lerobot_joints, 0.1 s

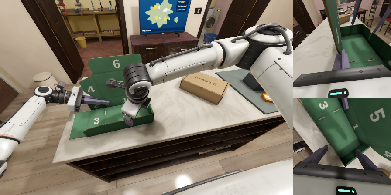R joints 100 23 -102 114 75 -80 42, 446 -50 946, 33 0 -94, 73 -63 26, 120. L joints 51 27 -39 52 110 -81 -86, 579 99 909, 0 -90 -43, -100 0 0, 3. Torso joints 374. Base. Head -14 46. Camera 148 -20 1344, 68 -17 -72, -25 -97 0
{"right_j1.pos": 99.7, "right_j2.pos": 23.2, "right_j3.pos": -101.5, "right_j4.pos": 114.3, "right_j5.pos": 75.3, "right_j6.pos": -79.8, "right_j7.pos": 42.4, "right_grip.pos": 93, "left_j1.pos": 51.5, "left_j2.pos": 26.6, "left_j3.pos": -39.0, "left_j4.pos": 52.2, "left_j5.pos": 109.6, "left_j6.pos": -81.1, "left_j7.pos": -85.8, "left_grip.pos": 2, "t1.pos": 373.7, "forward.pos": 0.0, "left.pos": 0.0, "turn_left.pos": 0.0, "pan.pos": -14.2, "tilt.pos": 45.8}

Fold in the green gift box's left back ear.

{"right_j1.pos": 98.9, "right_j2.pos": 25.0, "right_j3.pos": -101.2, "right_j4.pos": 114.8, "right_j5.pos": 75.9, "right_j6.pos": -77.7, "right_j7.pos": 36.9, "right_grip.pos": 93, "left_j1.pos": 51.4, "left_j2.pos": 26.6, "left_j3.pos": -38.9, "left_j4.pos": 52.1, "left_j5.pos": 109.7, "left_j6.pos": -81.0, "left_j7.pos": -86.0, "left_grip.pos": 0, "t1.pos": 373.7, "forward.pos": 0.0, "left.pos": -0.1, "turn_left.pos": 0.0, "pan.pos": -14.0, "tilt.pos": 45.8}
